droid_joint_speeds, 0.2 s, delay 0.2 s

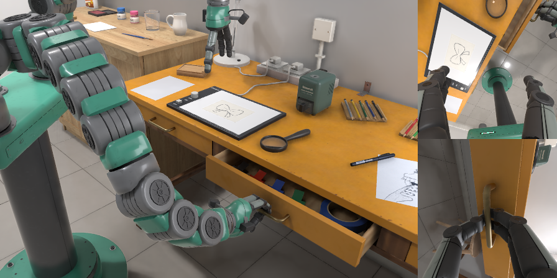R joints -14 27 30 15 68 24 -145, 780 -213 27, 58 74 -35, 22 27 94, 0, tips 0 -4 143, 12 0 144, -12 0 145. L joints -15 11 0 18 0 25 92, 628 60 329, 0 0 -100, -23 -97 0, 126, tips 0 75 145, 12 -74 147, -12 -74 147. Camera 741 -971 665, -11 86 -50, 99 13 0

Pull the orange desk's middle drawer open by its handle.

[0.33, -0.11, 0.03, 0.08, -0.66, -0.13, 0.10, 1.00, 0.000, 0.000, 0.000, 0.000, 0.000, 0.000, 0.000, -0.005, -0.004, 0.00, 0.00, 0.00, 0.00, 0.00, 0.00, 0.00, 0.00, 0.000, 0.000, 0.000, 0.000, 0.000, 0.000, 0.000, 0.000, 0.000]
